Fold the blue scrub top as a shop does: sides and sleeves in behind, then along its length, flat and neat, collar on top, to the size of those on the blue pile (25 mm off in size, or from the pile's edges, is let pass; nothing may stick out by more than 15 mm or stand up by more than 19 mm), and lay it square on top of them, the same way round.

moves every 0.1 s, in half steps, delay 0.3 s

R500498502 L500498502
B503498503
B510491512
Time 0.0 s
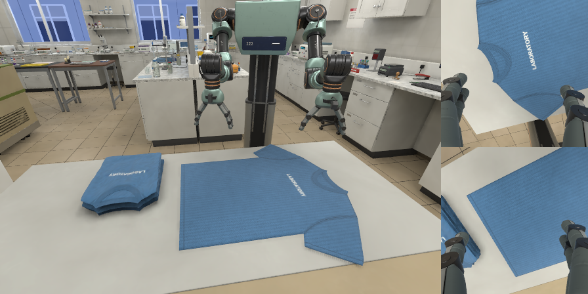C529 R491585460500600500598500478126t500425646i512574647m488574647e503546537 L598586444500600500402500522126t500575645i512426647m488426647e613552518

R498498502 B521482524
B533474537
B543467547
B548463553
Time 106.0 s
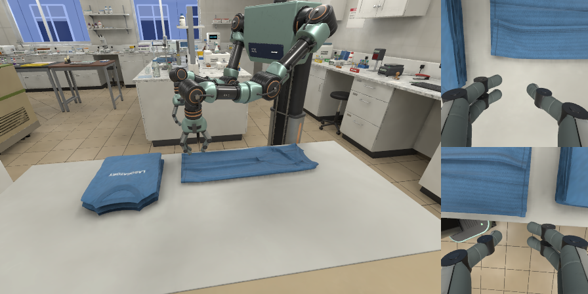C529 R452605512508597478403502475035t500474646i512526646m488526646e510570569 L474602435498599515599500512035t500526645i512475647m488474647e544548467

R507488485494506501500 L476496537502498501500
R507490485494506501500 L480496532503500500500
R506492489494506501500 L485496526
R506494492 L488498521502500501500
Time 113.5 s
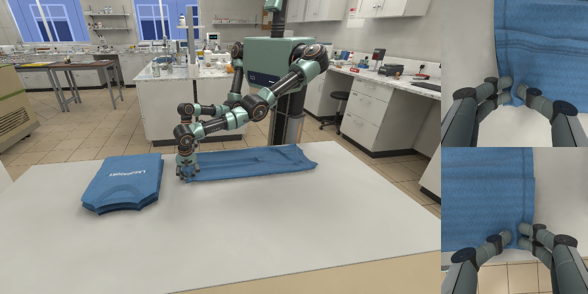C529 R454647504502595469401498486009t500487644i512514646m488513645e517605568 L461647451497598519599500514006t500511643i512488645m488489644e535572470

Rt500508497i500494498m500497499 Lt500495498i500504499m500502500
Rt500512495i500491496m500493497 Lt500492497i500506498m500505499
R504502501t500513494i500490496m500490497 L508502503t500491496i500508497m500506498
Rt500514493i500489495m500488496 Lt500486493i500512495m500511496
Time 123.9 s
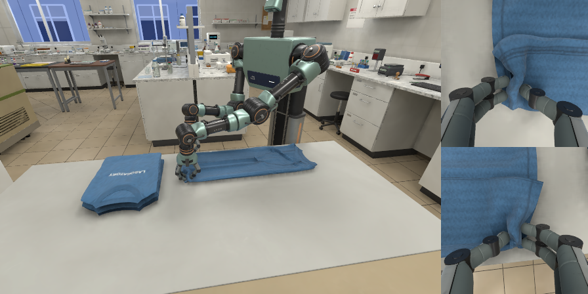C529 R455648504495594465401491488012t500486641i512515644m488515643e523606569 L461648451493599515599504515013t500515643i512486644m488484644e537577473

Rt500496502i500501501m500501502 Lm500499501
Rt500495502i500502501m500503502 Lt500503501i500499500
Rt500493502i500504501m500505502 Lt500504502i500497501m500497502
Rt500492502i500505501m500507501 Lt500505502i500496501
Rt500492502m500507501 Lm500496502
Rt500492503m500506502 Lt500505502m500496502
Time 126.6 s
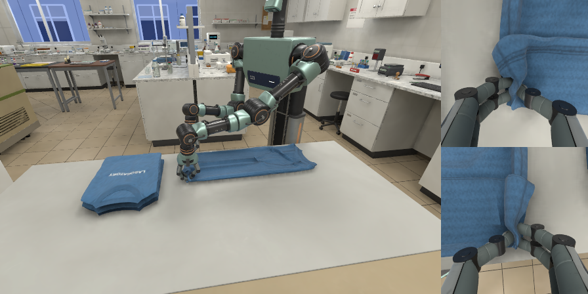C529 R455647505494593464401490489001t500492642i512511645m488510644e523606570 L461648451493599515599505515002t500509643i512490645m488490644e538578474

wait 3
R503502500500498497500 L506502502502500501500
R503500500499498494500 L506500502502500504500
R502498501499498492500 L507498501501500508500i500514494
R503494502496498489500 L509494502503500512500
R503490502496498486500m500486495 L510492503502498517500
R503486502495498483500 L510486500502498520500m500514495
R502484501494496482500 L510484500504498521500t500483492
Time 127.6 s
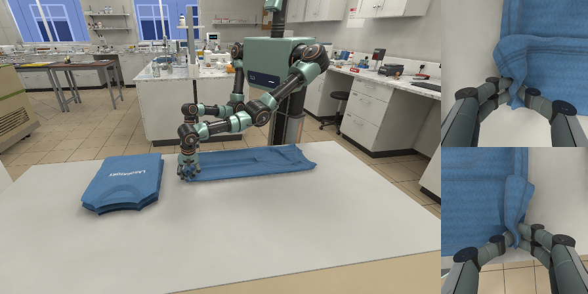C529 R456647504498593464401493488001t500492643i512511645m488510644e521606570 L462647451490598515599507515002t500509643i512490645m488490644e540580475

R503486502494496482500 L510484500504500521500m500514494
R502486501494496482500i500486494m500487494 L509486502504498521500
R503486502495496481500t500517491 L507486501504498521500m500515493
R502484504494496482500 L507486501504498521500t500483491i500515493
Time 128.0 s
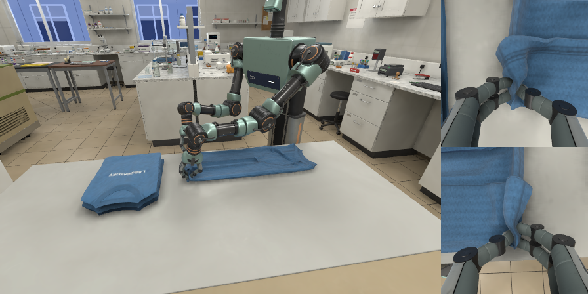C529 R456645505509592461401503486001t500492643i512510645m488509645e515606573 L463645451477596517597520516002t500510643i512491645m488490645e547589478

R503484502494496482500 L509486502504500521500
R502486501494498482500 L509486502504500521500
R503486502494498482500 L507486501504498521500
R503486502494496482500 L508486499504498521500t500483491
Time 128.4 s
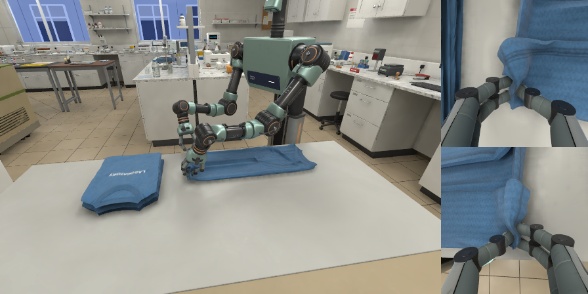C529 R457642505521588457403515483000t500492643i512510644m488508645e509605575 L464642451464591519593533518002t500509643i512490645m488490645e554594480

R503486502494496482500 L510486500504498521500i500514494
R502488501494496485500 L509488502504498518500
R502488501496498489500 L506490502502498514500
R502490501497498490500 L504492501501500511500
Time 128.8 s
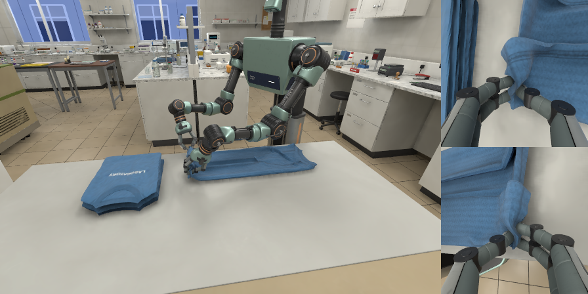C529 R457640505533583454406527480000t500492643i512509644m488508644e503603577 L465640451450584521587546520001t500509643i512491645m488490645e561599481

R504494501498500493500 L504494501501500508500
hold
hold
hold
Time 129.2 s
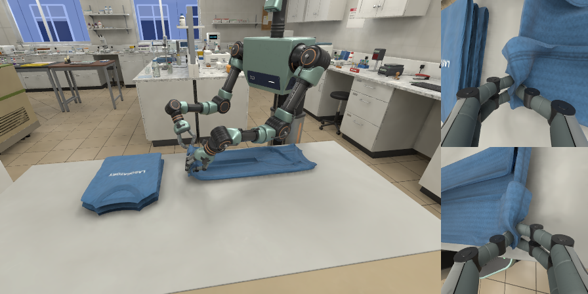C529 R457637505541578453409534477000t500492643i512509644m488508644e499602577 L466638451442578522581554521001t500509643i512491645m488490645e566602482

hold
L500498500
R502498501
L500498500
hold
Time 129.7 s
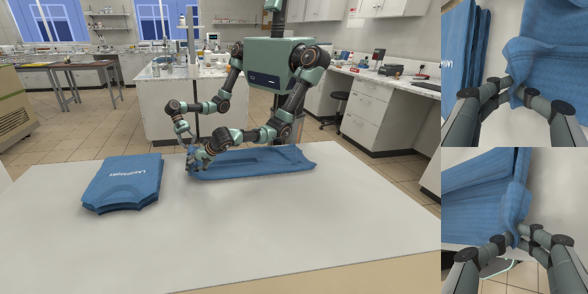C529 R458637505542577452409536477000t500492643i512509644m488508644e499602578 L466637451440577522580556522001t500509643i512491645m488490645e567602482

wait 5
R502494501 L503494500
R502484501e495486496 L503486500e500488497
R502472501e495472496 L502474501e500474497
R503460500e497458495 L502460501e498460499
R503452500e495454496 L502452501e497454498
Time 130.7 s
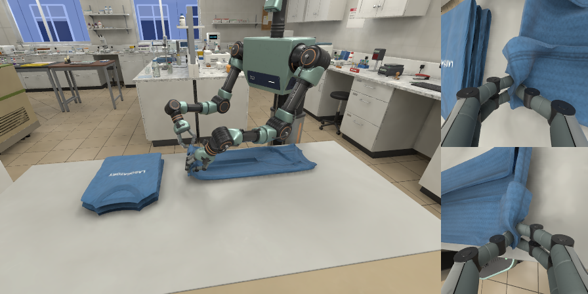C529 R458637505542577452409536477000t500492643i512509644m488508644e499602578 L466637451440577522580556522001t500509643i512491645m488490645e566602482

R502444501e495452496 L502442501e497452498
R502444501e495452496 L502442501e497454498
R502450501e495454496 L502448501e497454498
R502454501e495454496 L503454500e498456496
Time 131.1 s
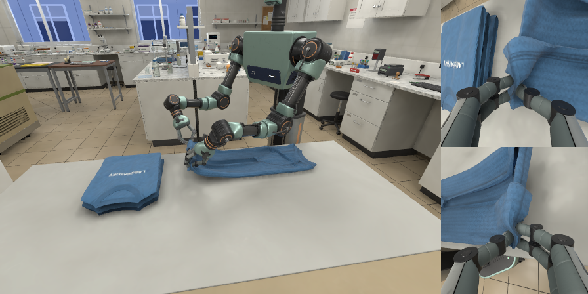C529 R458630505542577452409536477000t500492643i512509644m488508644e499595577 L466630451440577522580556522001t500509643i512491645m488490645e566595482

R502454501e495454496 L503454500e498456496
R502454501e497454498 L503456500e500456497
R503454500e498454496 L502454501e498454499
R503454500e498454496 L502456501e498454499
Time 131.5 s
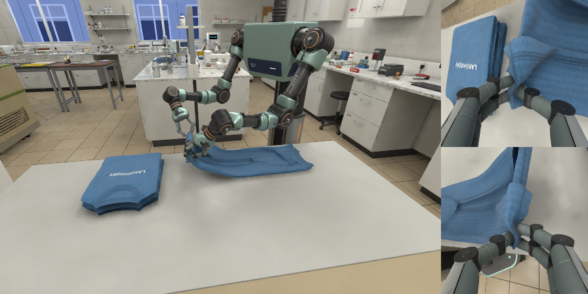C529 R458619505542577452409536477000t500492643i512509644m488508644e498586578 L466619451440577522580556522001t500509643i512491645m488490645e566586482

R502454501e495454496 L502454501e497454498
R502454501e495454496 L502454501e497454498
R502454501e497454498 L502454501e498456499
R502456501e497454498 L502456501e500456497
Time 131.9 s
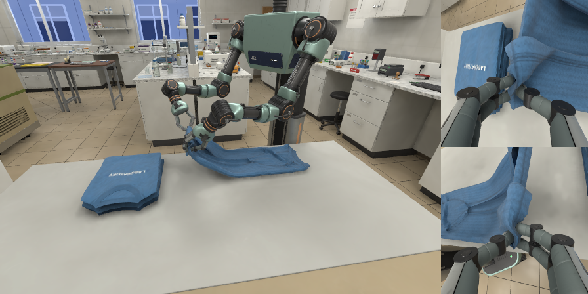C529 R458609505542577452409536477000t500492643i512509644m488508644e498577577 L466610451440577522580556522001t500509643i512491645m488490645e566577482

R502456501e497454498 L502456501e500454497
R503456502e497454498 L503456500e500454497
R503450500e497452498 L503450500e498452496
R503454500e498452496 L503454500e500454497
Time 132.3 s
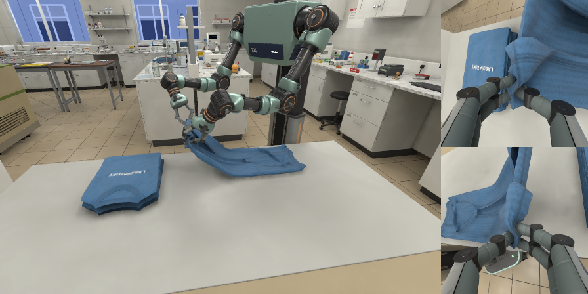C529 R457601505542577452409536477000t500492643i512509644m488508644e498568577 L466601451440577522580556522001t500509643i512491645m488490645e566568482

R503464500e498454496 L502462501e500454497
R503478502e497466498 L502478501e500466497
L502490501
R502496501
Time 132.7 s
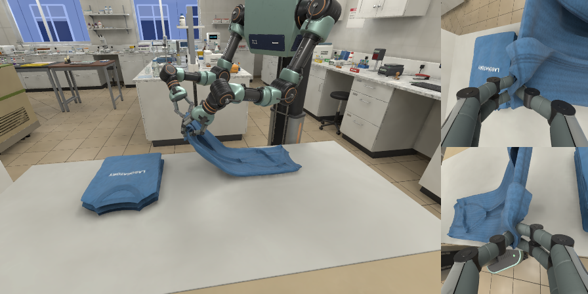C529 R458592505542577452409535477000t500492643i512509644m488508644e498559577 L466592451440577522580556522001t500509643i512491645m488490645e566559482

hold
hold
hold
hold
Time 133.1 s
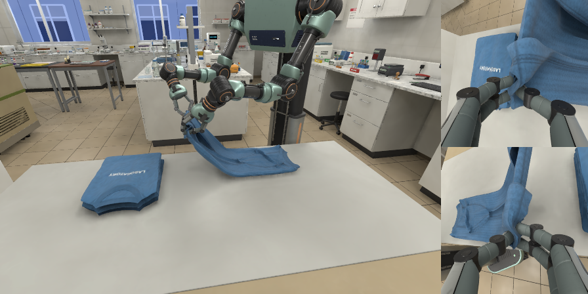C529 R458590505542577452409536477000t500492643i512509644m488508644e499554578 L466590451440577522580556522001t500509643i512491645m488490645e566554482

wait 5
B500500501
B500499502
L502496501499502502500 B500498503
R504498501 B500496503
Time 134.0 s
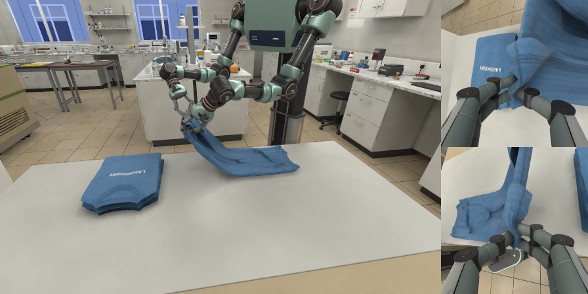C529 R458590505542577452409536477000t500492643i512509644m488508644e499555578 L466590451440577522580556522001t500509643i512491645m488490645e566555482

R505498504500502500500 L500496500500502500500 B500495504
R505498504 L500498500500502500500 B500494505
R503498503500502500500 L499498502500502500500 B499494506
R504498501500502500500 L500498500500502500500 B499493507
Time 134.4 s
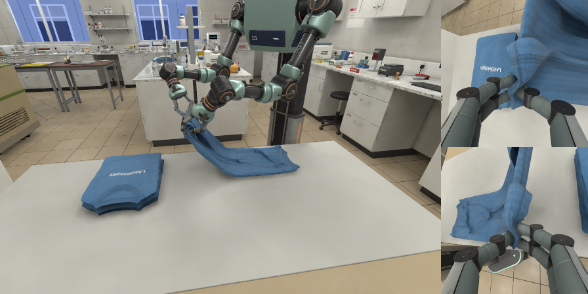C529 R458590505543577452409535477000t500492643i512509644m488508644e498555578 L466590451440577522580556521001t500509643i512491645m488490645e567554482

R507496501500504500500 L498496499500504500500 B500493508
R507496501500504500500 B500492509
R504498501500504500500 L498498499500504500500 B500491509
R504498501500504500500 L498498499500504500500 B499490510
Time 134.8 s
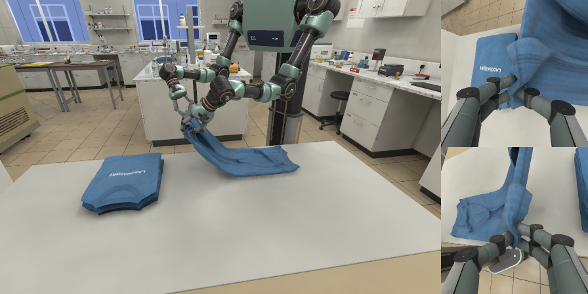C529 R458590505543577452410536476000t500492643i512509644m488508644e497555579 L466590451440577522580556522001t500509643i512491645m488490645e566554484

R507498504500504500500 L497496500500504500500 B499489511
R507498504500504500500 L499496502500504500500 B499488511
R509498502500506500500 L499498501500506500500 B500487512
R507498501500506500500 L497498500499506501500 B500487513
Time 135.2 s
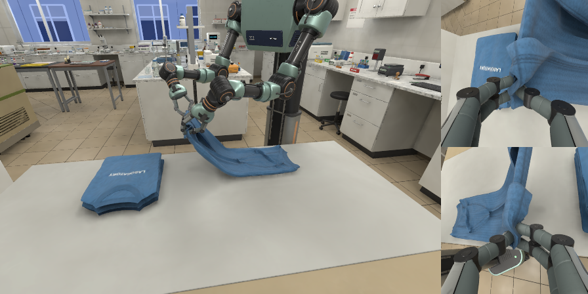C529 R458590505543577452409536477000t500492643i512509644m488508644e496556581 L466590450440577522580556522001t500509643i512491645m488490645e565553485

R506498500500506500500 L496498499500506500500 B500486514
R507498501500506500500 L496498499500506500500 B499486514
R509498503500506500500 L496498499500506500500 B499485515
R509498503499506499500 L496496501500506500500 B499485515
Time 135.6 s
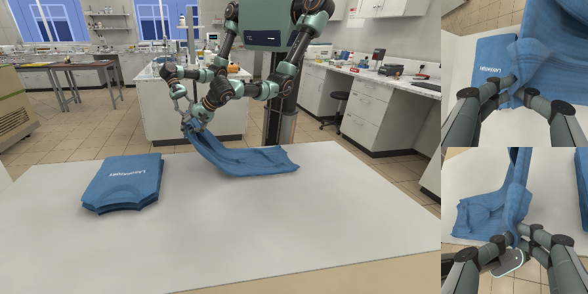C529 R458590505542577452409536477000t500492643i512509644m488508644e494557583 L466590451440577522580556521001t500509643i512491645m488490645e563552487

R510496501499506499500 L499496501500506500500 B500484516
R508498503500506500500 L497498500499506501500 B499484516
R507498502500506500500 L494498497499506501500 B499483517
R508498500500506500500 L494498497500506500500 B499483517
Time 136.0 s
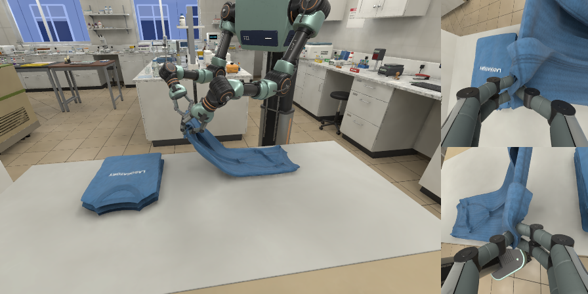C529 R458590505543577452410536477000t500492643i512509644m488508644e491557586 L466590451440577523580556521001t500509643i512491645m488490645e561551489

R510496502500506500500 L496496501500506500500 B500482517
R510498502500508500500 L496498501500508500500 B500482518
R508498503500508500500 L494496500500508500500 B499482518
R510498502500508500500 L496498498500508500500 B499482518
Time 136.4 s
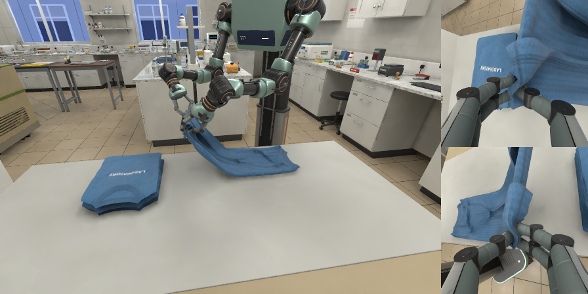C529 R458590505543577452410536477000t500492643i512509644m488508644e488558589 L465590451440577522580556522001t500509643i512491645m488490645e559550492

R510496502498506501500 L497498500500508500500 B499482518
R511498501500506500500 L497496500500506500500 B500482518
R508498501500508500500 L494498499500506500500 B499482518
R508498501500508500500 L494498499500508500500 B499481518
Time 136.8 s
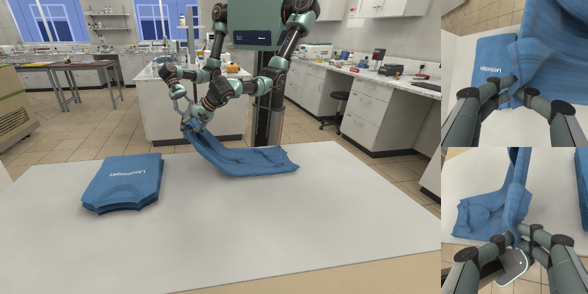C529 R457590505543577452410536477000t500492643i512509644m488508644e485559592 L465590451440577522580556521001t500509643i512491645m488490645e556548495

R510498503500508500500 L494498499500508500500 B499481519
R510498503500506500500 L496496501500508500500 B500481519
R510498503500506500500 L494496499500506500500 B500482518
R510498500500508500500 L496498498498506501500 B499482518
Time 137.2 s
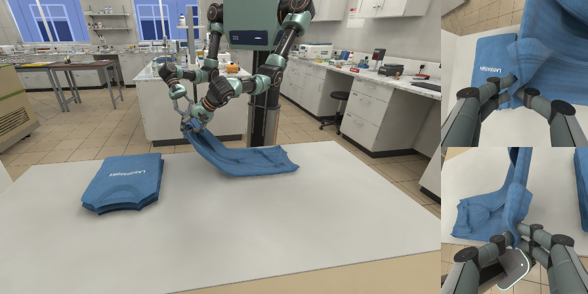C529 R457590505542577452409536477000t500492643i512509644m488508644e482560595 L465590451440577523580556521001t500509643i512491645m488490645e553546498

R508498502500508500500 L494500499498506501500 B499482518
R511498502500508500500 L497498499500508500500 B499482518
R509498504498506501500 L496496500500508500500 B500482517
R508498502498506501500 L496496500500508500500 B499483517
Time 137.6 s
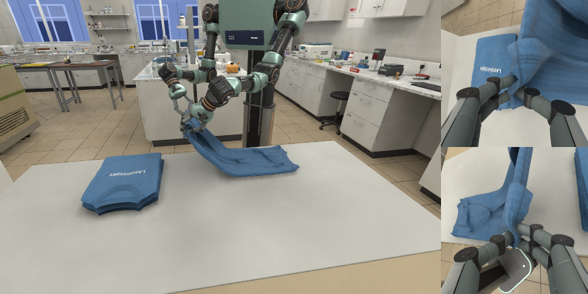C529 R457590506543577452410536477000t500492643i512509644m488508644e478561597 L465590451440577522580556522001t500509643i512491645m488490645e550544500

R507498500500506500500 L495496499500506500500 B499483517
R508498502500506500500 L496498500500506500500 B499484517
R508496502500506500500 L496498500500506500500 B500484516
R508498502500506500500 L496498502500506500500 B500485515
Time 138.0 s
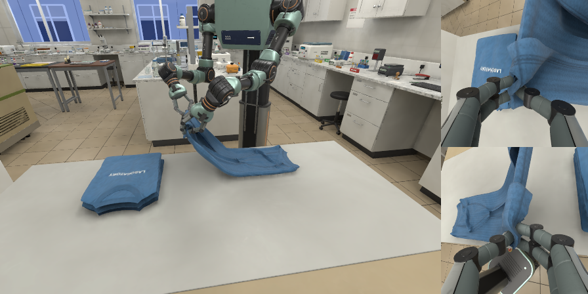C529 R457590506542577452409535477000t500492643i512509644m488508644e475561599 L465590451440577523580556521001t500509643i512491645m488490645e547541503

R507498501500506500500 L497496499498506501500 B500485514
R508500503500506500500 L497498499500506500500 B499486514
R508498503500506500500 L497498499500506500500 B499486514
R508498503500506500500 L496496502 B499487513
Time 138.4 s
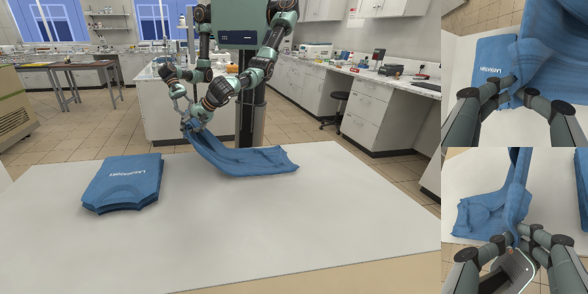C529 R457590506543577452410536477000t500492643i512509644m488508644e472561601 L465590451440577523580556522001t500509643i512491645m488490645e544538504

L499496503500504500500 B500488512
R505498502500504500500 L496498502500504500500 B500489511
R505498502500504500500 L497498499500504500500 B500489511
R507498501500504500500 L497498499500504500500 B499490510
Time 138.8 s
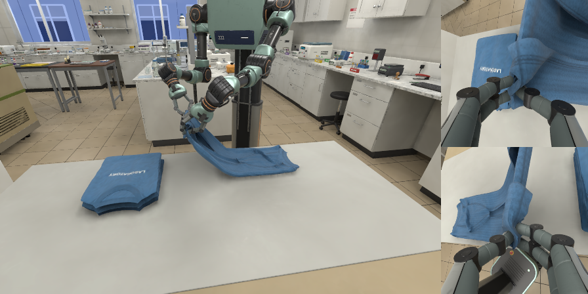C529 R457590506542577452409536477000t500492643i512509644m488508644e470562602 L465590451440577522580556522001t500509643i512491645m488490645e542536506

R505498502500504500500 L499496503498504501500 B499491509
R505498502500504500500 L500496504498504501500 B499492508
R506496504 L502496504500504500500 B500492508
R505498502500502500500 L498496501 B500493507
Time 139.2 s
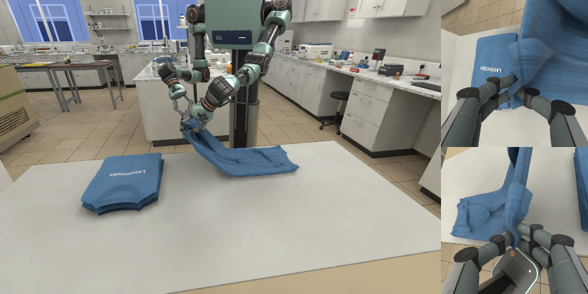C529 R457590505543577453410536477000t500492643i512509644m488508644e468562603 L465590451440577522580556522001t500509643i512491645m488490645e540533506

R503498501500502500500 L498498501500502500500 B500494506
R503500501500502500500 L498498501 B500495505
B500496504
R503498503498502501500 L501496504500502500500 B500497503
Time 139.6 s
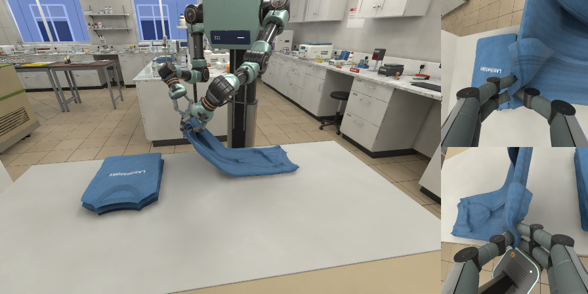C529 R457590506543577453410536477000t500492643i512509644m488508644e467562603 L465590451440577522580556521001t500509643i512491645m488490645e538531507

B500497503
hold
hold
L501498502
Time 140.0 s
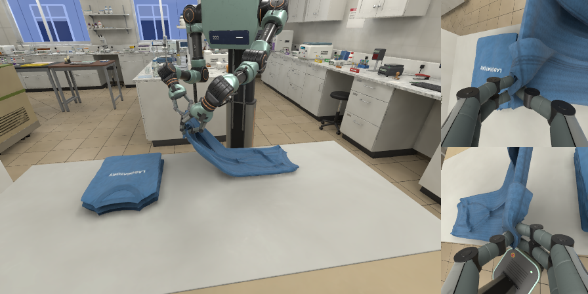C529 R457590506542577452409536477000t500492643i512509644m488508644e466562604 L465590451440577522580556522001t500509643i512491645m488490645e538531507

hold
hold
hold
hold
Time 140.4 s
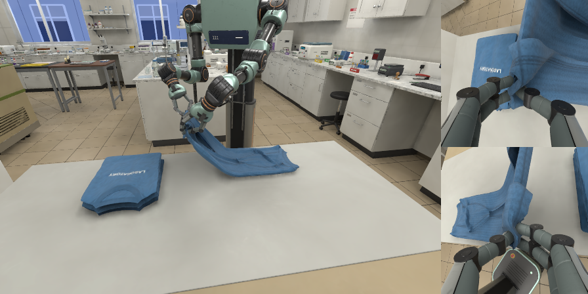C529 R457590506542577452409535477000t500492643i512509644m488508644e466562604 L465590451440577522580556522001t500509643i512491645m488490645e537530507

hold
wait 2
B497505500
B491514500
B484526500
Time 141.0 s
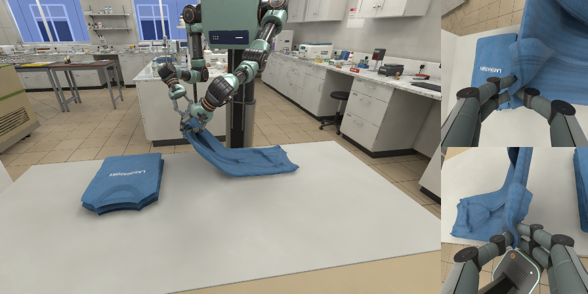C529 R457590505542577452409535477000t500492643i512509644m488508644e466562604 L465590451440577522580556522001t500509643i512491645m488490645e537530507

B477537500
B472546500
B467552500
B465556501
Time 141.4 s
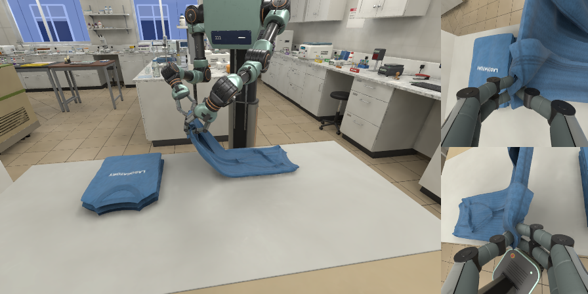C529 R463590506543577452410536477000t500492643i512509644m488508644e472562605 L471591452441577523581555521001t500509643i512491645m488490645e543530508

B464558501
B466555500
B467553500
B471547500
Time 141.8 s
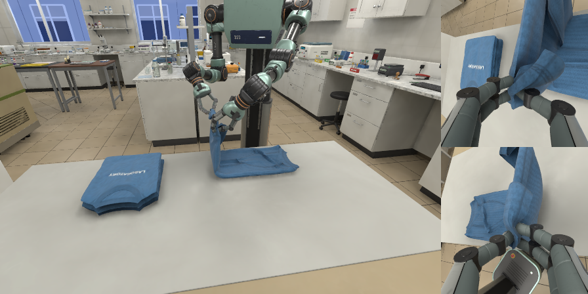C529 R491590510542577452409535476000t500492643i512509644m488508644e496562608 L499590456440577522580556522001t500509643i512491645m488490645e568530511

B475540500
B482529500
B488519500
hold
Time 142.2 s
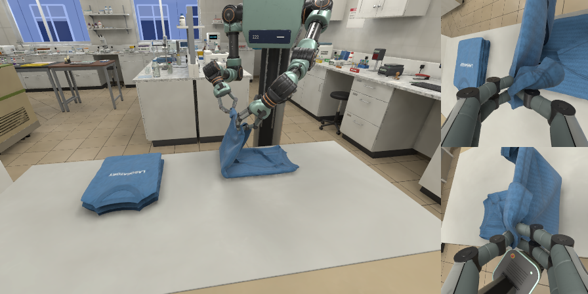C529 R515590513542577452409535477000t500492643i512509644m488508644e521562611 L523590459440577522580556522001t500509643i512491645m488490645e593530514

hold
hold
hold
hold
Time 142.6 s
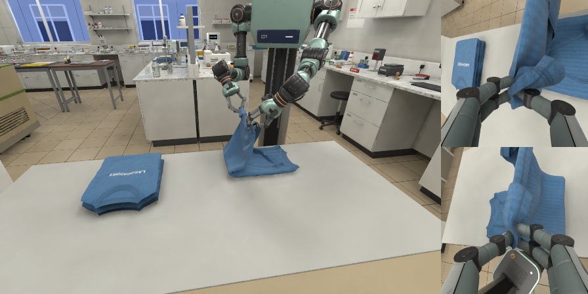C529 R523590514542577452409535477000t500492643i512509644m488508644e531562613 L531590460440577522580556522001t500509643i512491645m488490645e603530516

hold
hold
hold
hold
